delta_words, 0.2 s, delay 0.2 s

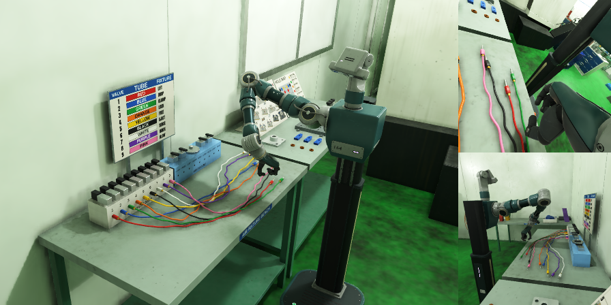R 213 886 1682, -3 100 8, 96 1 28, 12, tips 17 28 107, 18 67 108, 6 43 74, -10 40 66, -22 39 60. Base. Camera 979, 2 42 91, 100 -4 0

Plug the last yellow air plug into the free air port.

R left 4 away 33 cw 4 tipleft 1t500500500i500500500m500500500r500500500l500500500 B500500500
